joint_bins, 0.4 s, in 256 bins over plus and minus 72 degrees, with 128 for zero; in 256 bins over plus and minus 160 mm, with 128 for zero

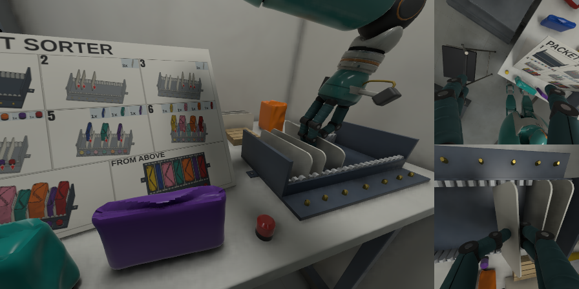R joints 113 23 119 138 99 88 -21, 235 -455 75, 19 9 -98, 44 88 16, 0, tips 0 -1 140, 12 12 149, -12 13 148. L joints 121 58 -65 79 -72 112 -36, 508 169 356, 0 0 -100, 0 -100 0, 126, tips 0 75 145, 12 -74 147, -12 -74 147. Torso joints 448. Base. Head -45 24. Camera 171 -65 204, 65 -64 -41, -71 -71 0

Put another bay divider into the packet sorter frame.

137 122 113 122 112 129 121 9 128 125 128 128 131 128 128 131 128 128 128 128 128 128 128 128 255 128 128 128 128 128 128 128 128 128 128 128 128 128 128 128
